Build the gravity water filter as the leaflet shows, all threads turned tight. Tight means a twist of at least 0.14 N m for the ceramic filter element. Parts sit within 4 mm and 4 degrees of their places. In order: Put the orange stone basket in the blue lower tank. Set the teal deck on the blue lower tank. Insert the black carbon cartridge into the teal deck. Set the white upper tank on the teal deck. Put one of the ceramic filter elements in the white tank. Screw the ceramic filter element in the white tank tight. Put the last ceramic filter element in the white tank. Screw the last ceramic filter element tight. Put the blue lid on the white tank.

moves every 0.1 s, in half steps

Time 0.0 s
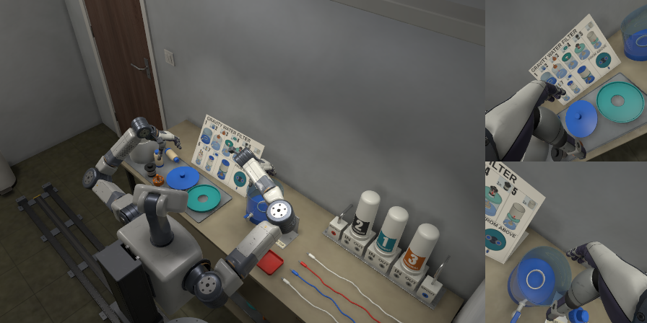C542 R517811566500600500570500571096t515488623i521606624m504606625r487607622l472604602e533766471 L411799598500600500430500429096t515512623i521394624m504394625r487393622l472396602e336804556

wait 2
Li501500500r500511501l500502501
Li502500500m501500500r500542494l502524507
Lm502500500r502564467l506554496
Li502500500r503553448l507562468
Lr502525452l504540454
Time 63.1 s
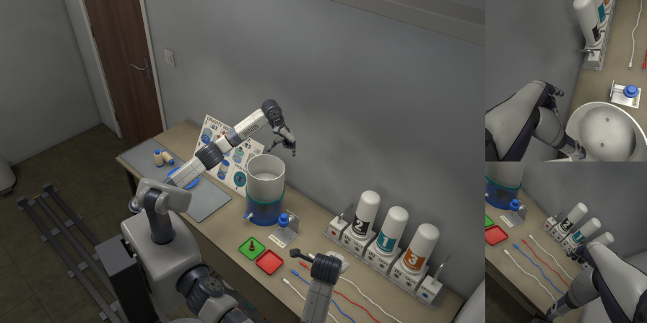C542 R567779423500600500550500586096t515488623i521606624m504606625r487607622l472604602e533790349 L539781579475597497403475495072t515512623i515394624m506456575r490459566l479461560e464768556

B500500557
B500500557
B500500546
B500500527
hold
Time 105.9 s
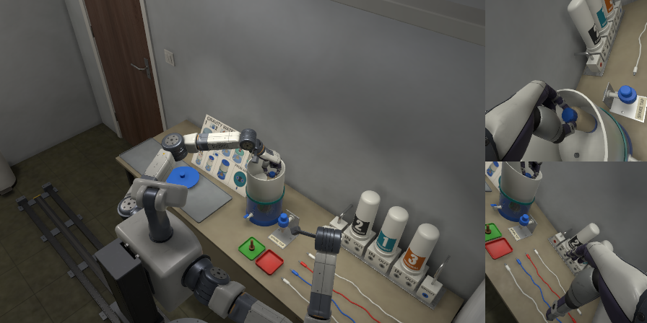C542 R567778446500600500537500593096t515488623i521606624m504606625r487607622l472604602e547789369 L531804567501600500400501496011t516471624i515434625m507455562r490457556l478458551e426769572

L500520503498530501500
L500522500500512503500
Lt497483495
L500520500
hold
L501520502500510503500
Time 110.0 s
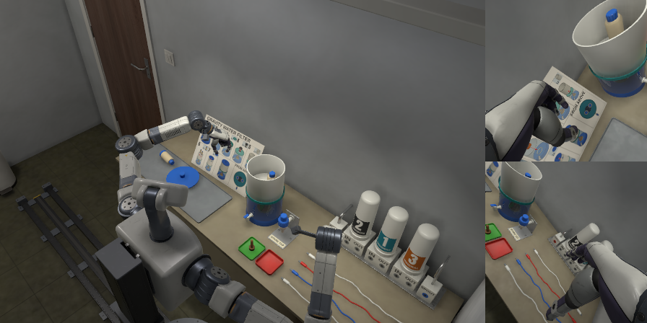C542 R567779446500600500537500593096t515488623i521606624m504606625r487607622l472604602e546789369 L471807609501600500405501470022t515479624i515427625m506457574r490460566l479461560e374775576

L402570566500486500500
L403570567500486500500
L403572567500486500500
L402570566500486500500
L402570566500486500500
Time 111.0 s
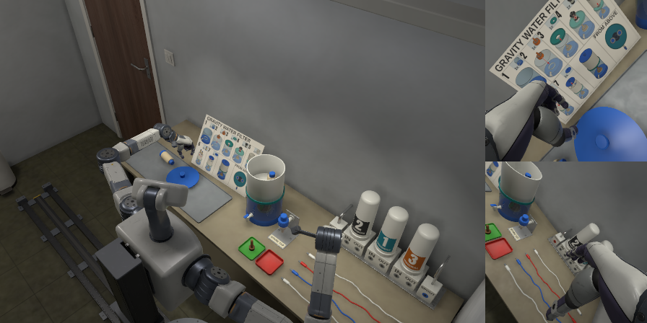C542 R567779446500600500537500593096t515488623i521606624m504606625r487607622l472604602e546789369 L421842643501600500415500448022t515479624i515427625m506457574r490460566l479461560e351785567

L402570566501486502500
L405568566501486502500
L411564562500486500500
L421558555500488500500
L439544542501492502500
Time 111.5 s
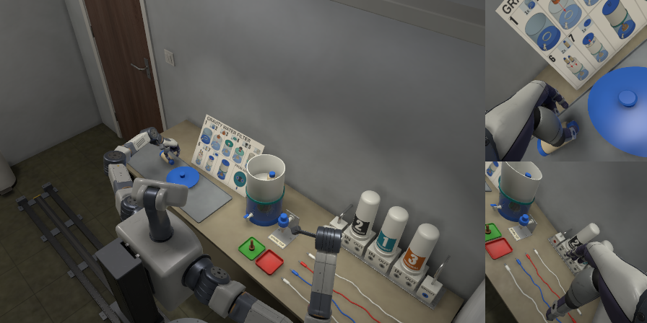C542 R567779446500600500537500593096t515488623i521606624m504606625r487607622l472604602e546789369 L398859658500600499421500439022t515479624i515427625m506457574r490460566l479461560e356791569

L458530528501494502500
L481514514
hold
L500500500
hold
hold
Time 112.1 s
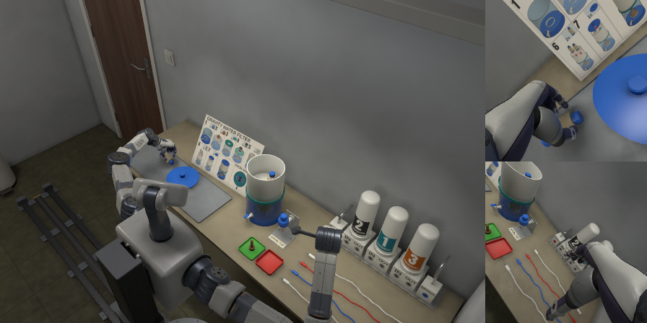C542 R567779446500600500537500593096t515488623i521606624m504606625r487607622l472604602e546789369 L394861660500600500422500437022t515479624i515427625m506457574r490460566l479461560e359794570

L501514502
L503528500
L506536501
L503536500500498500500
L501532502
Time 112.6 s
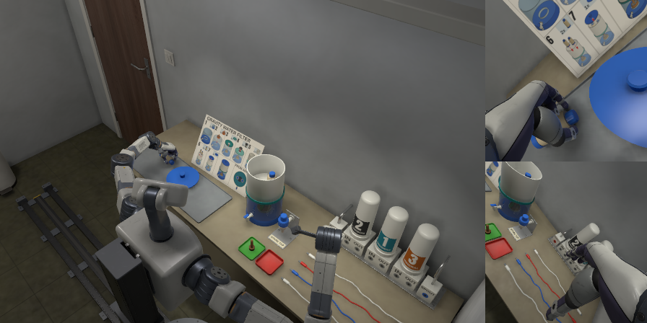C542 R567779446500600500537500593096t515488623i521606624m504606625r487607622l472604602e546789369 L395869661500600500423500437022t515479624i515427625m506457574r490460566l479461560e362797571

L500528500
L500516500
L502506499
hold
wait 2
Lt500495500i500505500
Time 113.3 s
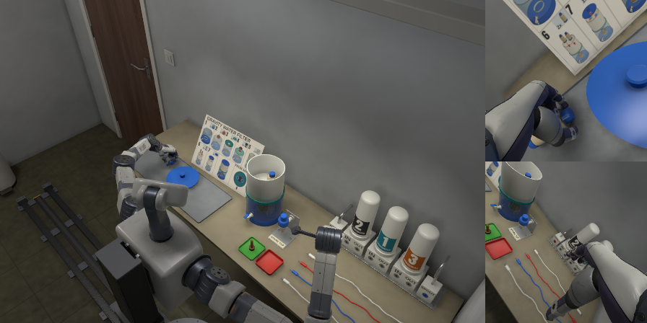C542 R567779446500600500537500593096t515488623i521606624m504606625r487607622l472604602e546789369 L395871661500600500423500437022t515479624i515427625m506457574r490460566l479461560e363799571

hold
Li500505500
Lt500496500i500505500
Lt500496500i500505500
Li500505500
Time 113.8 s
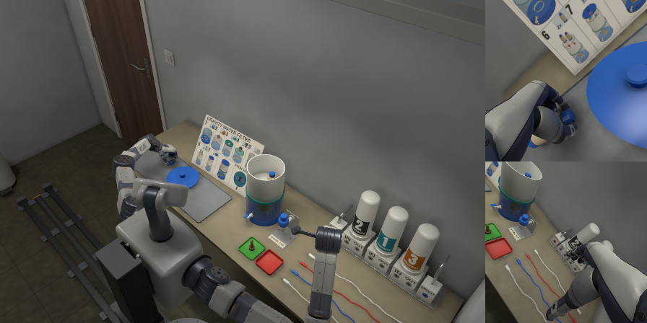C542 R567779446500600500537500593096t515488623i521606624m504606625r487607622l472604602e546789369 L395871661500600500423500437013t515473624i515433626m506457574r490460566l479461560e363799571

Lt500499499i500503499
Lt501494498i501507498m500500498r500500498l500500498
Lt501493498i501507498m500500497r500500497l501500497
Lt501492498i501507498
L500496500m500500497r500500497l501499497
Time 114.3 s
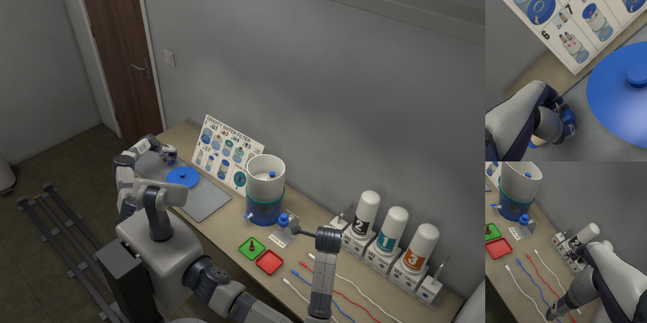C542 R567779446500600500537500593096t515488623i521606624m504606625r487607622l472604602e546789369 L395871661500600500423500437012t515473624i515434625m506456571r490460564l479461557e363799571

L500482500504500502500m500500497r500500497e485476496
L500462500509500506500m500500497l500500498e468466493
L500436497514500512500m500500497r500500497l500500498e452454485
L502416496518500514500
L504404495521500515500t500493499m500500497r500499497l500499498
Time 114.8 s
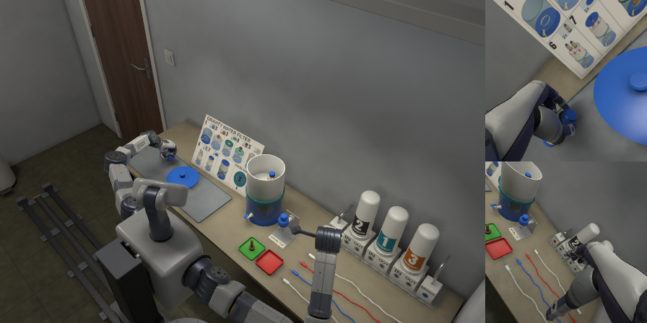C542 R567779446500600500537500593096t515488623i521606624m504606625r487607622l472604602e547790369 L395860661493599508423500437012t515473624i515434625m506456567r490460560l479460554e355790568

L504404495521500515500
L505406496520500518500
L508406494519500516500m500499498r500499499l500499499
L527412483513496511500
L548420468505492504500
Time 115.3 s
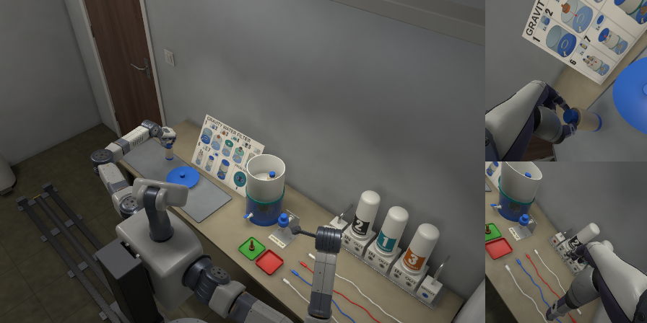C542 R567779446500600500537500593096t515488623i521606624m504606625r487607622l472604602e547790369 L397836659481595524423501436013t515473624i515435625m506456564r490458557l478459552e346784563

L570432457499490498500
L578436451496490495500
L583440448495490494500
L581440449495488494500
L581442449493488493500e529484516
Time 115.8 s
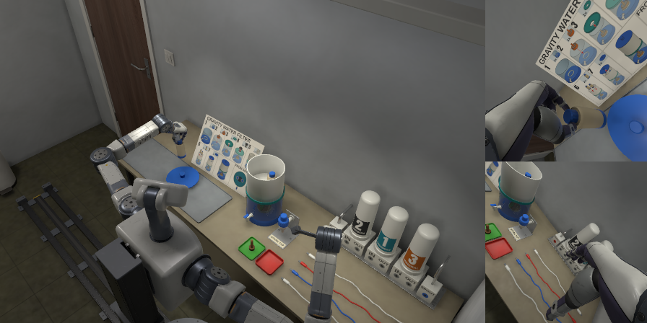C542 R567779446500600500537500593096t515488623i521606624m504606625r487607622l472604602e547790369 L416820647482596521429502429013t515473624i515435625m506455564r490458557l478459552e348782565

L581442449493488493500e530480518
L583440448493488493500
L582442446495488494500
L582440446494488492500
L583440448494488492500
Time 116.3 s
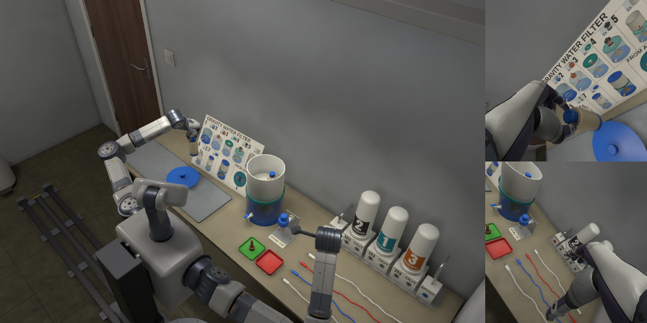C542 R567779446500600500537500593096t515488623i521606624m504606625r487607622l472604602e546789369 L437805633487598514438503422013t515473624i515435625m506455564r490458557l478459552e357778570

L581440449493488493500
L581440449494490495500e558468519
L581440449495490494500e562464517
L580440447495488494500e565464515
L580442447494488492500e571464513
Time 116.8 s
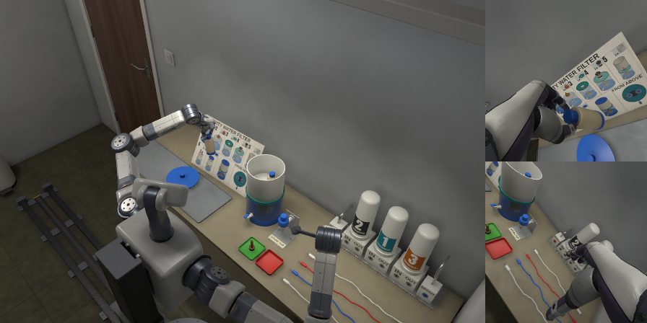C542 R567779446500600500537500593096t515488623i521606624m504606625r487607622l472604602e547789369 L458790620492599508446502416013t515473624i515435625m506455564r490458557l478459552e373770575

L581442449494488492500
L581442449495488494500
L583444448494488495500
L585450444495488494500
L587456442496488495500e586460490
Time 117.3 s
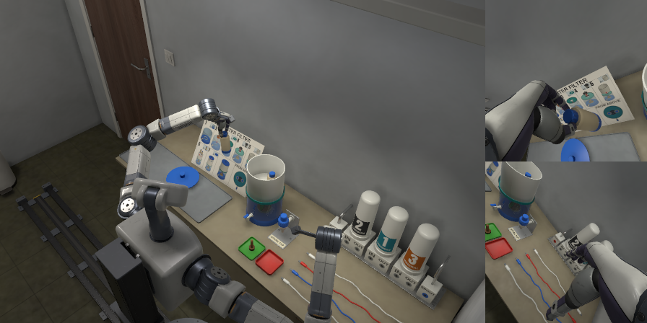C542 R567779446500600500537500593096t515488623i521606624m504606625r487607622l472604602e547789369 L479776606497600502455501410013t515473624i515435625m506455564r490458557l478459552e393761576

L591460442496488495500e589458483
L593468440498486497500e592462478
L593478440498486497500e594468474
L594484439500486497500
L592490439500488497500
